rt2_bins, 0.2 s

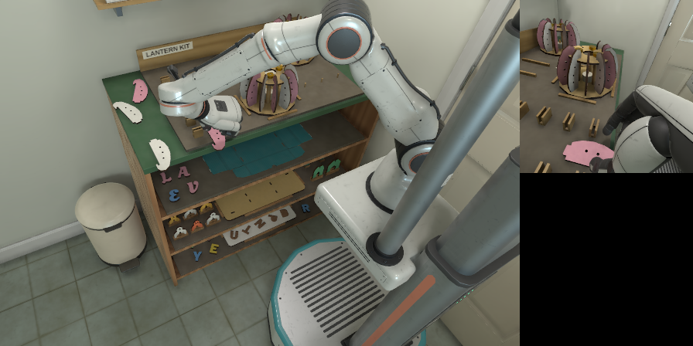R 537 318 923, 41 -6 -91, -14 -99 1, 26, tips 21 34 177, 22 100 178, 9 62 105, -14 57 94, -30 56 85. Base. Camera -261 678 1699, 54 -37 -75, -49 -87 7

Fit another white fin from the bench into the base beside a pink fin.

0 120 130 136 123 135 139 198 128 124 128 128 132 128 128 128 128 128 128 128 128 128 128 128 128 128
